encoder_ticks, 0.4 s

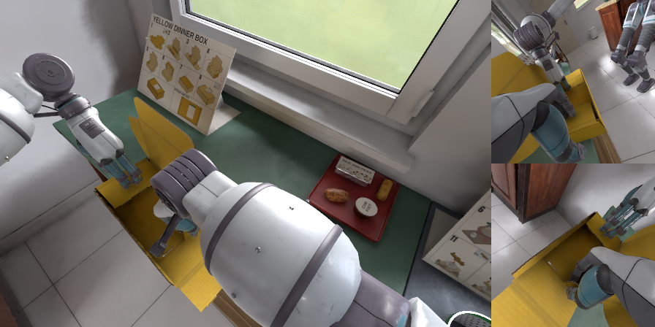R joints 112 4 -93 77 76 -65 -11, 734 242 802, 12 -33 -94, 14 94 -31, 16, tips 26 55 150, 32 74 152, 5 110 150. L joints 89 53 -44 64 104 -99 -90, 759 483 851, 1 -2 -100, 13 99 -2, 65, tips 21 -14 153, 30 -96 154, 6 -103 154. Torso joints 371. Base. Camera 551 49 1347, 61 23 -76, 42 -91 6
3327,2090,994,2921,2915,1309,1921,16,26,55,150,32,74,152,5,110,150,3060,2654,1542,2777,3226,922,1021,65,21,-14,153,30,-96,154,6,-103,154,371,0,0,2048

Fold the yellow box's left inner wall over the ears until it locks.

3323,2076,987,2894,2931,1292,1899,1,29,81,137,30,56,144,8,118,153,3094,2626,1506,2740,3214,880,953,52,21,-20,153,30,-89,155,6,-95,154,370,0,0,2048
